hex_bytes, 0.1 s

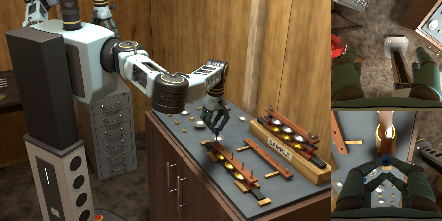R 158 701 1154, 0 100 0, -91 0 -40, 9, tips 19 -14 131, 19 12 131, -19 4 131, -19 -6 130. L -287 498 1615, 0 100 0, 81 0 -59, 112, tips 19 66 131, 19 -66 131, -19 -66 131, -19 66 131. Base. Camera 831, -1 48 88, 100 2 0

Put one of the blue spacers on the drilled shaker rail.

800800800800800800FFF800800800800800800800800800800800800800800800800800800000800800800800800800800800800800800800800800800
